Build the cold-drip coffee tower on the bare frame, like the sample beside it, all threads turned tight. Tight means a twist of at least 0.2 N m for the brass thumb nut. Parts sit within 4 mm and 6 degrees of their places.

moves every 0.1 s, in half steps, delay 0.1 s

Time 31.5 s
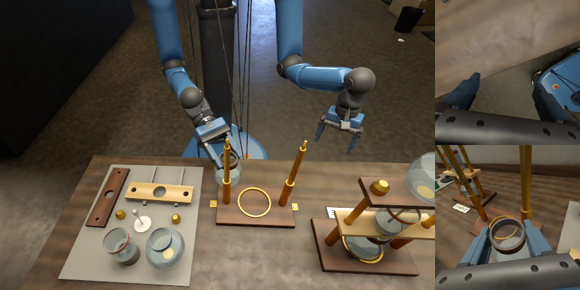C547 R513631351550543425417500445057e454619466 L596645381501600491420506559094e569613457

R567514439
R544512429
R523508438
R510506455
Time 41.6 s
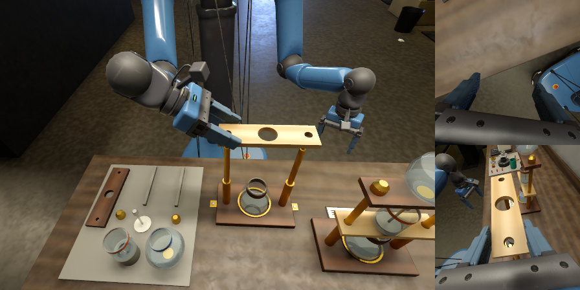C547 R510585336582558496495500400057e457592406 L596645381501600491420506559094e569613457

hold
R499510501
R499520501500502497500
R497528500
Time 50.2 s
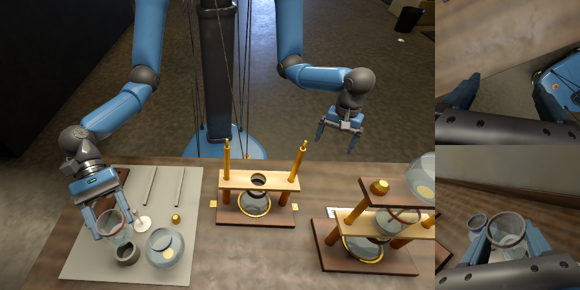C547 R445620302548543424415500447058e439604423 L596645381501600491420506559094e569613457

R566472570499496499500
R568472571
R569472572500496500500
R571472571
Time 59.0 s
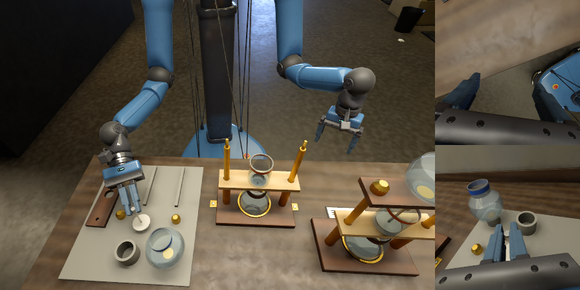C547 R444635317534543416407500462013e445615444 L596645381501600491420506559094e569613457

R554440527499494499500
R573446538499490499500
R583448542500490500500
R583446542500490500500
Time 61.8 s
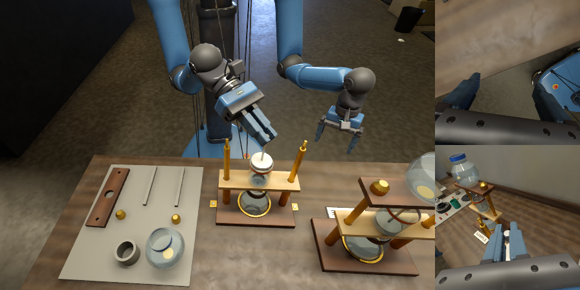C547 R528589333559542431424500435013e467610434 L596645381501600491420506559094e569613457

R500538500
R500550500
R499554501
R499550501
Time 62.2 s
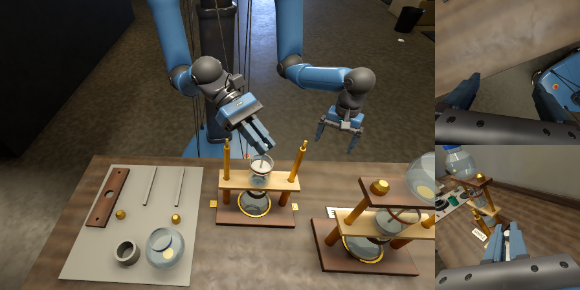C547 R528598333559542431424500435013e465612439 L596645381501600491420506559094e569613457

R499536501
R500524500
R500512500
hold
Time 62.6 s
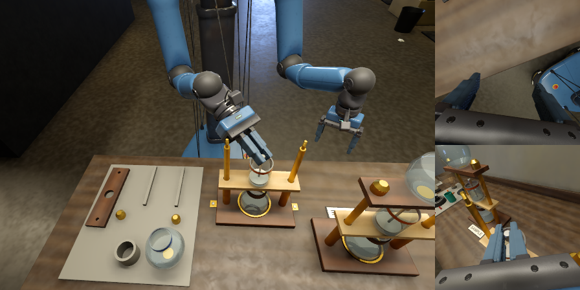C547 R527606333559542431424500435013e464613441 L596645381501600491420506559094e569613457

hold
R500500500500500500517
hold
hold
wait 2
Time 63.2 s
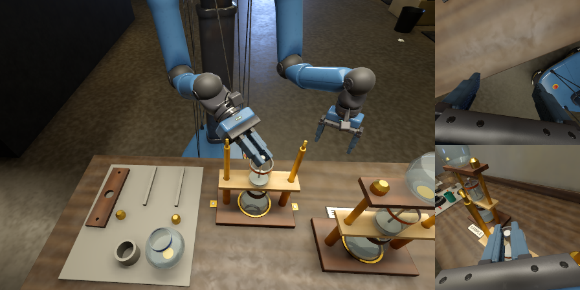C547 R527606333559542431424500435029e464613441 L596645381501600491420506559094e569613457

hold
R495494509
R483486522
R477478538
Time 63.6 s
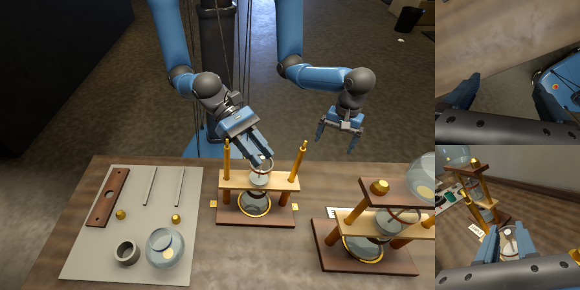C547 R526605335559542431424500435030e463614443 L596645381501600491420506559094e569613457

R479472551
R478476555
R470488549501504501500
R453506538503508503539
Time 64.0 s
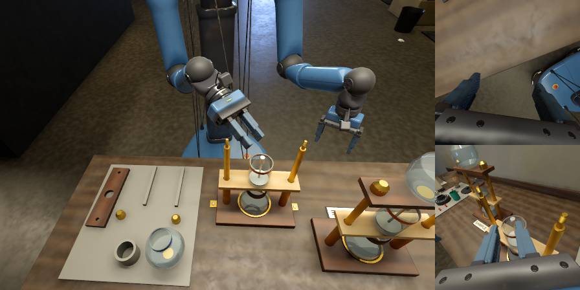C547 R520600346558543430423500437030e460616451 L596645381501600491420506559094e569613457

R429524528503512503500
R412536524504514501500
R408538522504514501500
R408540520503516503500
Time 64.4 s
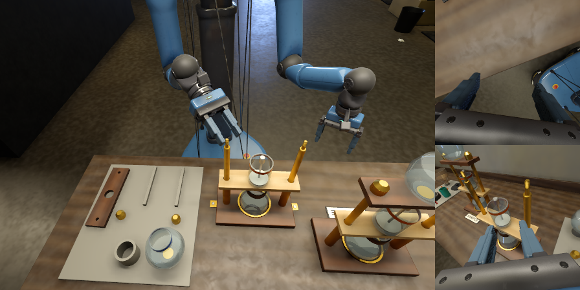C547 R503607352550545426417501444056e454618463 L596645381501600491420506559094e569613457

R407542517504518504500
R406542513506518505500
R404542509504520504500
R404544503506520502500
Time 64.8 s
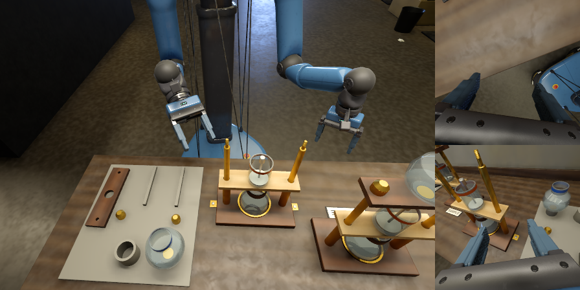C547 R482616355538549422410500456069e451619474 L596645381501600491420506559094e569613457

R404546500507522504500
R405544499507524504500
R403546497507524504500
R403546497507522504500
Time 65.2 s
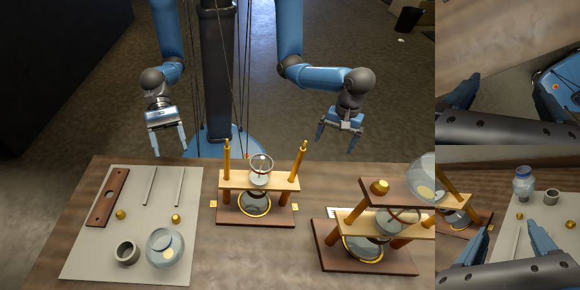C547 R460626355524554419404500472069e452618479 L596645381501600491420506559094e569613457

R405546499509522502500
R405544499507522501500
R404544500506522502500
R405546501506522502500
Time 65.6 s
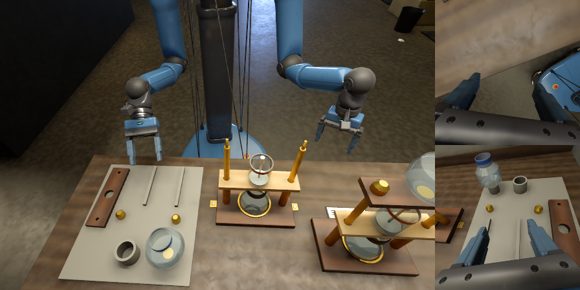C547 R439636355510559420401500488069e454618478 L596645381501600491420506559094e569613457

R405546501507522501500
R407544503507520501500
R414542504507518501500
R429534504504516501500
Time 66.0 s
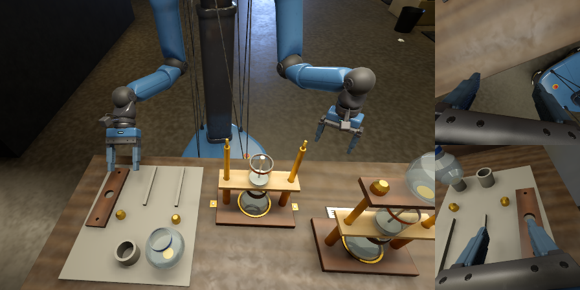C547 R419646356498563422400500502069e453619474 L596645381501600491420506559094e569613457

R448524502504512501500
R469514502
R489506501
R497500500500502500500
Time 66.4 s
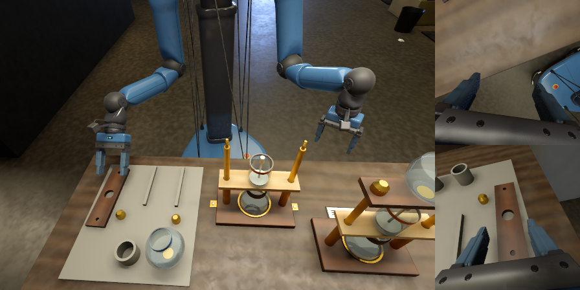C547 R411650356494564424400500508069e452619471 L596645381501600491420506559094e569613457

R500498500
hold
R500506497
R500516494
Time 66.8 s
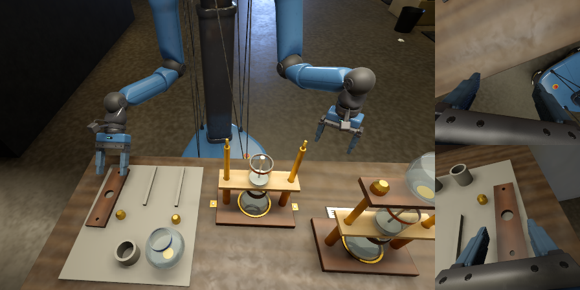C547 R411651356494564424400500508069e452619471 L596645381501600491420506559094e569613457

R501524490
R499528489
R499528489
R499524489
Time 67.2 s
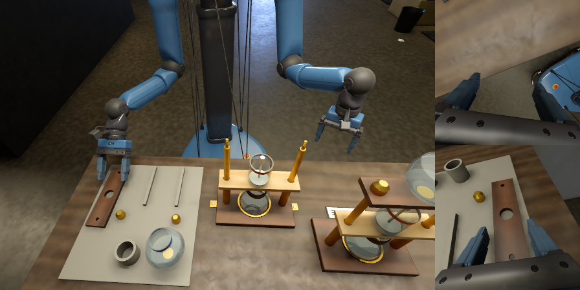C547 R411656354494564424400500508069e451619470 L596645381501600491420506559094e569613457

R500518494
hold
hold
R500498500500500500460
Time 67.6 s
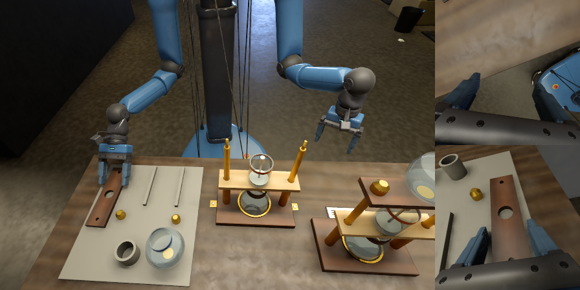C547 R411659353494564424400500508069e451619469 L596645381501600491420506559094e569613457

R500500500500500500460
R500500500500500500460
hold
R500498500500500500460
R500498500500500500490
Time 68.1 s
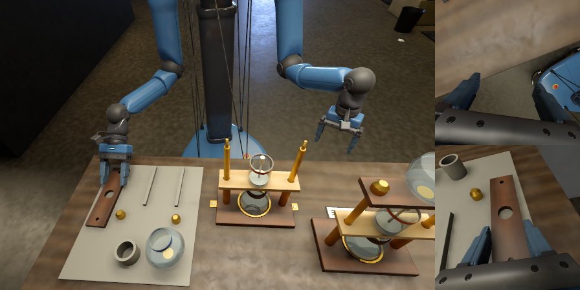C547 R411659353494564424400500508057e451619469 L596645381501600491420506559094e569613457

R500500500500500500490
R500500500500500500490
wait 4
R500478500
R501456499
R511440497499494501500
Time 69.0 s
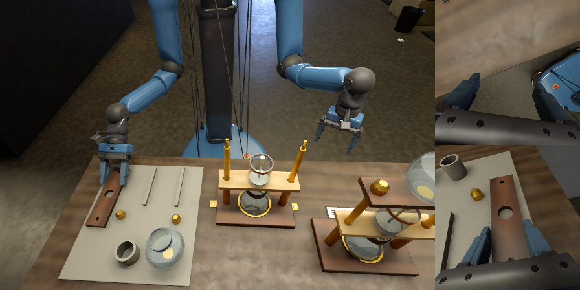C547 R411657353494564424400500508057e451619469 L596645381501600491420506559094e569613457

R525432493499488501500
R545424486500478500500
R563422481500468500500
R572422479500464500500
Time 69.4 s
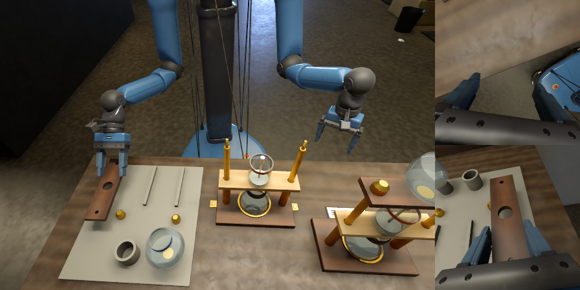C547 R419641351503564424400499496057e450619466 L596645381501600491420506559094e569613457

R574422477499464499500
R574422480499462499500
R574422480500462500500
R574422480501462499500
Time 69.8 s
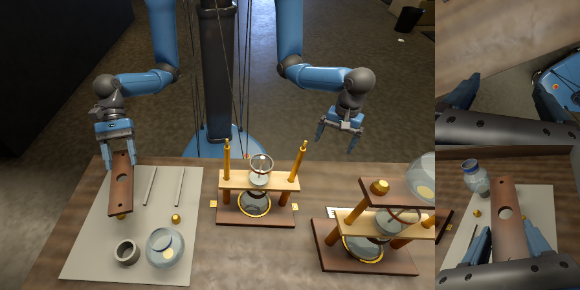C547 R433626346521564426404499472057e447618459 L596645381501600491420506559094e569613457

R575422481500462497500
R575424481499464499500
R577426483500464500500
R578426484500464500500
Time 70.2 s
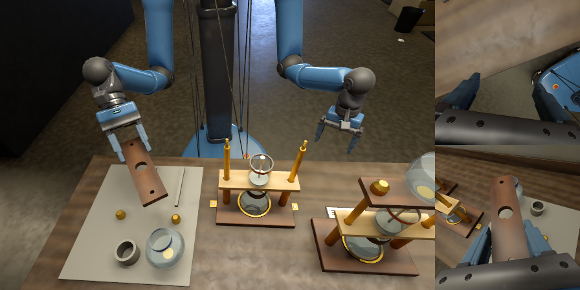C547 R451607342543564437417500444057e444613440 L596645381501600491420506559094e569613457

R580428485499464499500
R581430487499464499500
R583434488500464500500
R584440489501464499500
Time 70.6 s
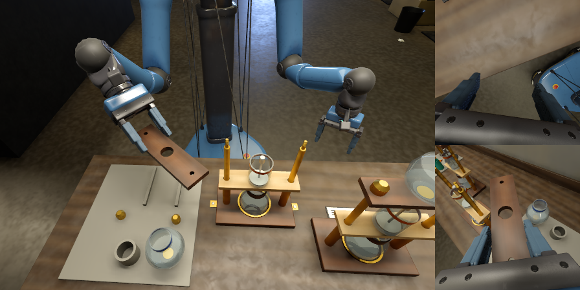C547 R469592338558565451436500423057e445606424 L596645381501600491420506559094e569613457

R587448489500464497500
R590462492499466499500
R592474496500466500500
R592488499500464500500
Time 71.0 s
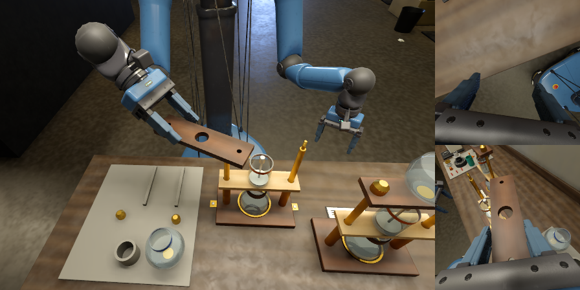C547 R486583336569564466456500410057e449599414 L596645381501600491420506559094e569613457

R592498499499464499500
R589508499499466499500
R584514499500470500500
R564516500500476500500
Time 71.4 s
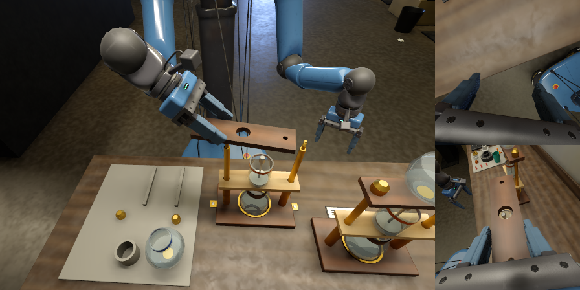C547 R509583336575565488485500401057e459592406 L596645381501600491420506559094e569613457

R543512500499484499500
R520506502500492497500
hold
R499498501500500500500
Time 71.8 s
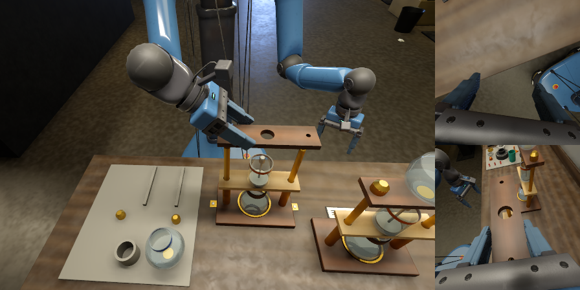C547 R517585336577564497495500400057e462590405 L596645381501600491420506559094e569613457

hold
R500500500
R500506500
R499512501
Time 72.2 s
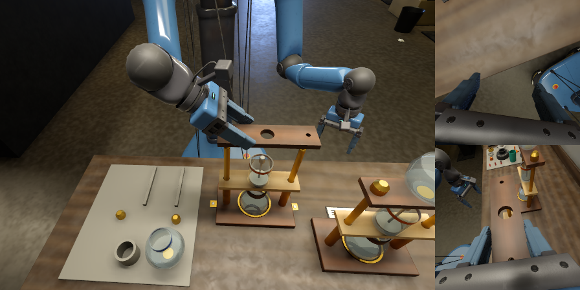C547 R517585336577564497495500400057e462590405 L596645381501600491420506559094e569613457

R499514501
R500514500
R500516500
R499518501
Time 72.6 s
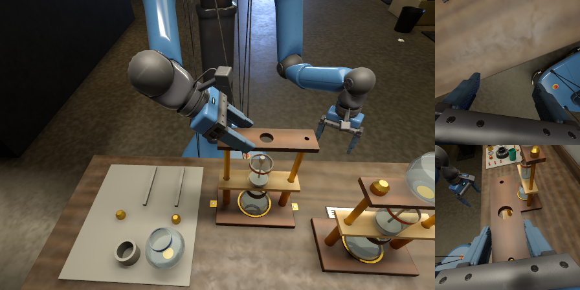C547 R517589336577564497495500400057e462591406 L596645381501600491420506559094e569613457

R499520501
R500518500
R500508500
hold
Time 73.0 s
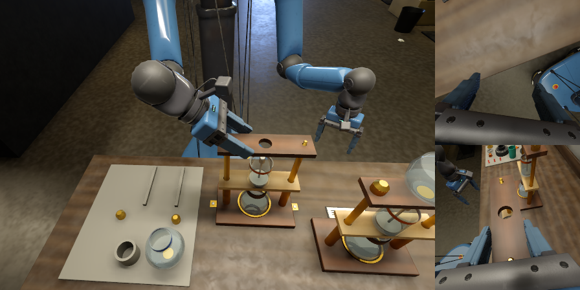C547 R517593336577564497495500400057e461593407 L596645381501600491420506559094e569613457

hold
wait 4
R501498501500500500512
hold
hold
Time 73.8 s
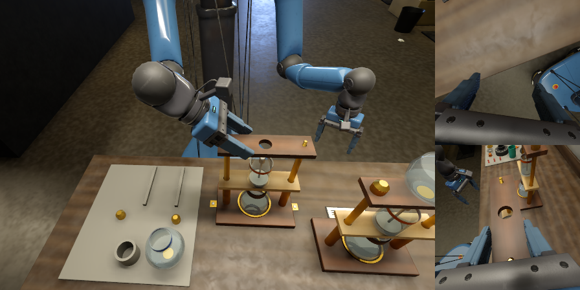C547 R517593336576564497495500400057e461593407 L596645381501600491420506559094e569613457

hold
hold
hold
R493490502
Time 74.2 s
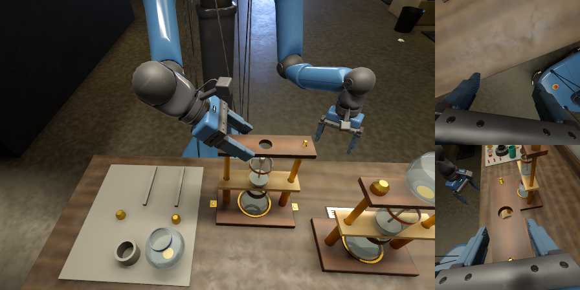C547 R517593336576564497495500400069e461593407 L596645381501600491420506559094e569613457

R483470501
R467458498499498501500
R451458494496498502500
R435474485490496502475
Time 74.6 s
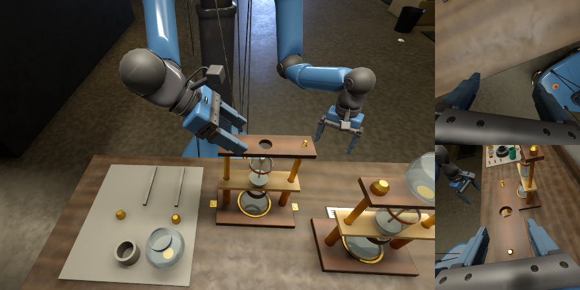C547 R512586336576565497496499400069e460591405 L596645381501600491420506559094e569613457

R420500472485492505500
R413526466483488507500
R411542464482484508500
R414554467484482512500
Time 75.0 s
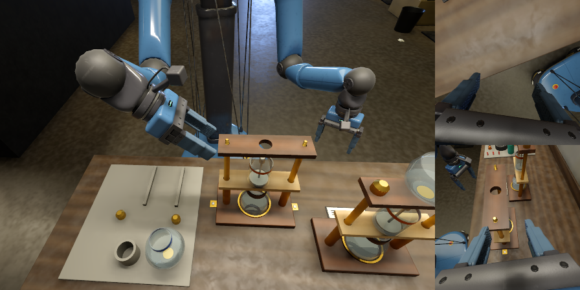C547 R492589328574568494505486401047e450588402 L596645381501600491420506559094e569613457

R419568471487480518500
R425578476491478522500
R431584479493476526500
R438586482493474526500
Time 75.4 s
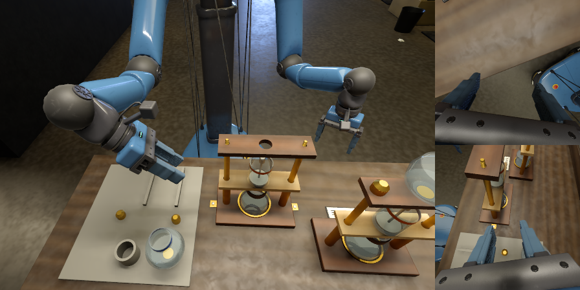C547 R475606323563578501525481405044e445583398 L596645381501600491420506559094e569613457

R443584486493474526500
R444580491493474526500
R443572495493472526500
R443562498493472526500
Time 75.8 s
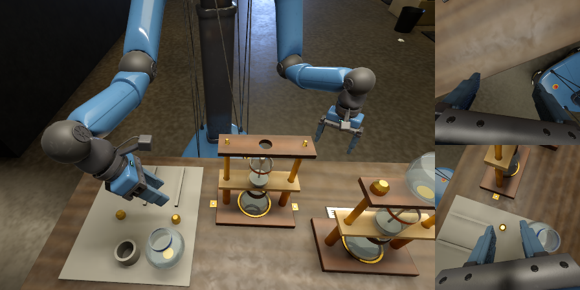C547 R462624321546588509547484413044e444578395 L596645381501600491420506559094e569613457

R443556501493472523500
R444552503491470522500
R444548506490470520500
R444546509490470520500
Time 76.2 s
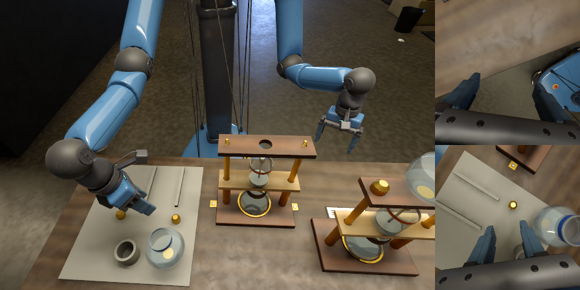C547 R450636321528595511567489427044e443576394 L596645381501600491420506559094e569613457

R444542509491470519500
R445538510490468518500
R445536510488468516500
R446534513488468516500
